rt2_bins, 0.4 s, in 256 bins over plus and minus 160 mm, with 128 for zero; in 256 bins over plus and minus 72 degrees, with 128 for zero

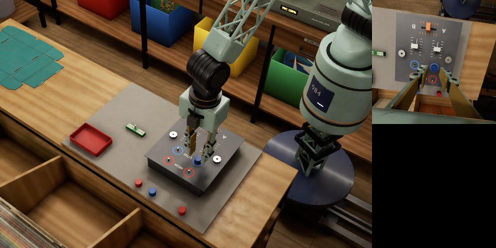R 795 111 127, 2 0 -100, -43 90 -1, 40. Base. Camera 1253 761 1154, -35 -56 -75, -87 49 4

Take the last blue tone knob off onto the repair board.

0 128 127 128 128 128 128 197 128 128 128
